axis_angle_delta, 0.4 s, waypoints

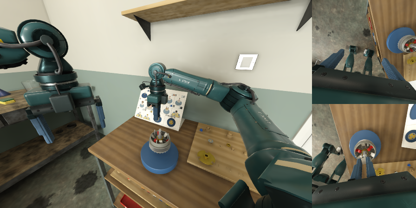R 474 -261 254, -1 2 -100, 61 -79 -2, 13. L 416 24 332, 0 0 -100, 0 -100 0, 110. Base. Head -30 25. Camera 109 -45 517, 79 -45 -42, -50 -87 0

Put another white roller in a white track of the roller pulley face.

right position: 0.9 0.6 -7.8; rotation: 0.08 -0.77 -0.63 0.4; gripper: 0.7
left position: 0.0 -0.1 0.0
base: 0.0 0.0 0.0
